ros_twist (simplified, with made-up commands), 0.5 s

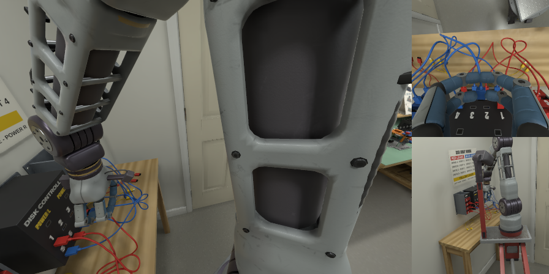R 637 187 1040, 9 8 -99, -89 46 -4, 0, tips 18 -5 129, 18 5 129, -18 15 131, -18 -13 129. Base. Camera 277 132 1414, 65 -56 -51, -65 -76 0

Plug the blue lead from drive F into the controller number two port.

twist: {linear: {x: 0.016, y: 0.071, z: -0.041}, angular: {x: 0.01, y: -0.01, z: 0.03}}
gripper: {position: 0.000}
thumb: {thumb_x: 0.000, thumb_y: 0.000, thumb_z: 0.000}
index: {index_x: 0.000, index_y: 0.000, index_z: 0.000}
middle: {middle_x: 0.000, middle_y: 0.000, middle_z: 0.000}
ring: {ring_x: 0.000, ring_y: 0.000, ring_z: 0.000}
cmd_vel: {linear: {x: 0.000, y: 0.000}, angular: {z: 0.000}}
